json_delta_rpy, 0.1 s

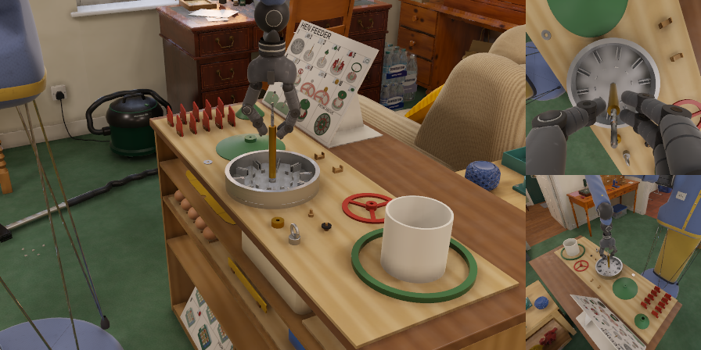R 642 -267 164, 0 0 -100, 87 -50 0, 21, tips 0 -22 176, 15 21 178, -15 21 178. Base. Camera 66 -1439 706, 38 81 -46, 90 -43 -1

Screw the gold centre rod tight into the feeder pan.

{"arm": {"position": {"x": -0.1, "y": -0.7, "z": 0.2}, "grip": 0.07, "thumb": {"thumb_x": 0.0, "thumb_y": 2.5, "thumb_z": 0.0}, "index": {"index_x": 0.0, "index_y": -2.7, "index_z": -0.1}, "middle": {"middle_x": 0.0, "middle_y": -2.4, "middle_z": 0.0}}}
